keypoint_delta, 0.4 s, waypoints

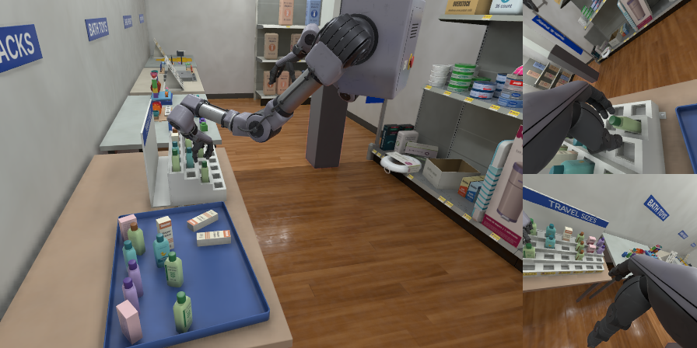R 104 273 1468, 0 100 0, -86 0 50, 96, tips 15 -12 123, 26 105 124, 5 106 125, -16 106 122, -40 102 103. L -229 532 1213, -16 98 15, -65 1 -76, 38, tips 14 -20 125, 23 -73 125, 5 -74 126, -11 -39 64, -27 -38 57. Base. Camera 742, 1 44 90, 100 -3 0

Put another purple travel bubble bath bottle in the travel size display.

R500500499 L479515372506499465468500496t500500500i500500500m500500500r500500501l500500501 B500500500
